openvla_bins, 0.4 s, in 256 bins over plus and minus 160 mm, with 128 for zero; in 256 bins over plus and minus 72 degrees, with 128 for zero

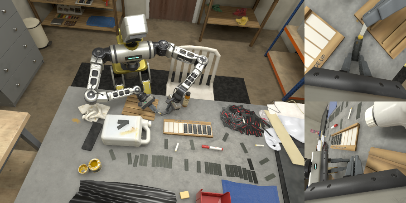R 28 69 1304, 67 70 25, -74 60 30, 1. L 117 66 1352, -36 65 67, -38 -76 53, 23. Base. Camera 1848, 4 -59 -81

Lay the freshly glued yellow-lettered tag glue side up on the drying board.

115 112 81 127 124 130 1 130 123 118 128 127 127 0 128 128 128
